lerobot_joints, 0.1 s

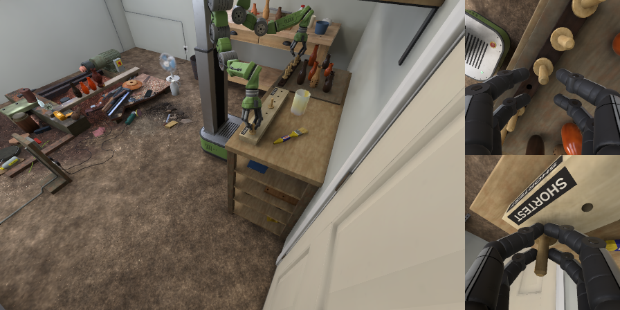R joints 39 -8 49 68 141 103 58, 462 -546 874, 23 -35 -91, 65 75 -12, 0, tips 19 -4 146, 18 9 146, -18 13 147, -18 -13 147. L joints 25 -28 82 59 121 147 -54, 423 351 922, 0 0 -100, 86 51 0, 31, tips 18 23 146, 18 -23 146, -18 -23 146, -18 23 147. Torso joints 723. Base. Camera 734 -1265 1514, -31 59 -75, 88 48 1
{"right_j1.pos": 39.0, "right_j2.pos": -8.0, "right_j3.pos": 48.7, "right_j4.pos": 68.3, "right_j5.pos": 140.9, "right_j6.pos": 102.9, "right_j7.pos": 57.7, "right_grip.pos": 0, "right_thumb_x.pos": 18.8, "right_thumb_y.pos": -4.4, "right_thumb_z.pos": 146.2, "right_index_x.pos": 18.4, "right_index_y.pos": 8.6, "right_index_z.pos": 145.9, "right_middle_x.pos": -18.4, "right_middle_y.pos": 13.0, "right_middle_z.pos": 147.0, "right_ring_x.pos": -18.4, "right_ring_y.pos": -12.8, "right_ring_z.pos": 147.1, "left_j1.pos": 24.5, "left_j2.pos": -28.0, "left_j3.pos": 81.8, "left_j4.pos": 58.8, "left_j5.pos": 120.7, "left_j6.pos": 147.4, "left_j7.pos": -53.6, "left_grip.pos": 24, "left_thumb_x.pos": 18.4, "left_thumb_y.pos": 23.2, "left_thumb_z.pos": 146.3, "left_index_x.pos": 18.4, "left_index_y.pos": -23.4, "left_index_z.pos": 146.1, "left_middle_x.pos": -18.4, "left_middle_y.pos": -22.9, "left_middle_z.pos": 146.3, "left_ring_x.pos": -18.4, "left_ring_y.pos": 23.3, "left_ring_z.pos": 146.6, "t1.pos": 722.7, "forward.pos": 0.0, "left.pos": 0.0, "turn_left.pos": 0.0}

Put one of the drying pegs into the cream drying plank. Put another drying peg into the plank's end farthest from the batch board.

{"right_j1.pos": 39.1, "right_j2.pos": -7.9, "right_j3.pos": 47.9, "right_j4.pos": 68.2, "right_j5.pos": 141.3, "right_j6.pos": 101.8, "right_j7.pos": 58.2, "right_grip.pos": 0, "right_thumb_x.pos": 18.8, "right_thumb_y.pos": -2.6, "right_thumb_z.pos": 145.1, "right_index_x.pos": 18.4, "right_index_y.pos": 5.1, "right_index_z.pos": 144.4, "right_middle_x.pos": -18.4, "right_middle_y.pos": 5.2, "right_middle_z.pos": 144.4, "right_ring_x.pos": -18.4, "right_ring_y.pos": -5.5, "right_ring_z.pos": 144.0, "left_j1.pos": 24.5, "left_j2.pos": -28.0, "left_j3.pos": 81.8, "left_j4.pos": 58.8, "left_j5.pos": 120.7, "left_j6.pos": 147.4, "left_j7.pos": -53.6, "left_grip.pos": 25, "left_thumb_x.pos": 18.4, "left_thumb_y.pos": 24.0, "left_thumb_z.pos": 146.7, "left_index_x.pos": 18.4, "left_index_y.pos": -23.7, "left_index_z.pos": 146.2, "left_middle_x.pos": -18.4, "left_middle_y.pos": -23.2, "left_middle_z.pos": 146.4, "left_ring_x.pos": -18.4, "left_ring_y.pos": 23.9, "left_ring_z.pos": 146.6, "t1.pos": 722.7, "forward.pos": -0.1, "left.pos": 0.2, "turn_left.pos": 0.0}
